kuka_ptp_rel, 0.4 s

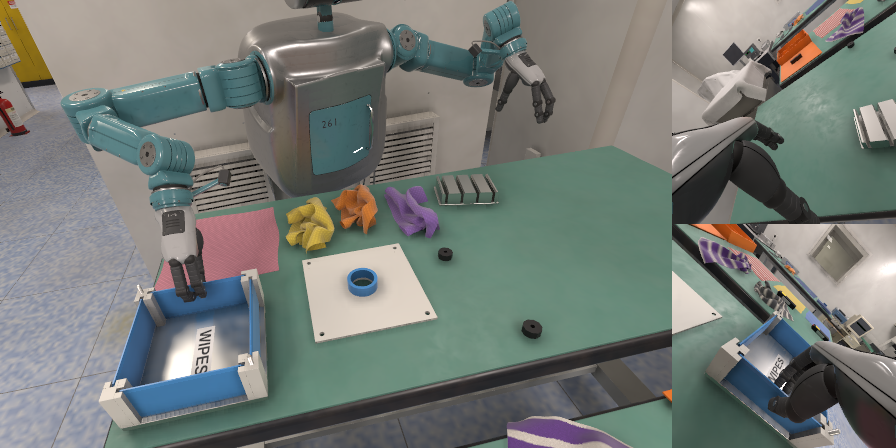R joints 107 102 -99 123 -127 59 -124, 447 -502 73, 6 -3 -100, 91 -41 6, 15, tips 15 33 124, 21 61 125, 4 63 125. L joints 39 65 1 135 65 -99 40, 452 342 159, 0 0 -100, -100 0 0, 96, tips 15 12 123, 21 -106 124, 4 -106 125. Torso joints 196. Base. Camera 975 -536 503, -70 42 -57, 56 83 -8

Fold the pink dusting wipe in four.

R: GRIP(32.1)
R: SET_thumb({thumb_x 0.0, thumb_y -1.2, thumb_z 1.1})
R: SET_index({index_x -0.5, index_y 2.2, index_z 0.0})
R: SET_middle({middle_x 0.0, middle_y 1.0, middle_z -0.1})
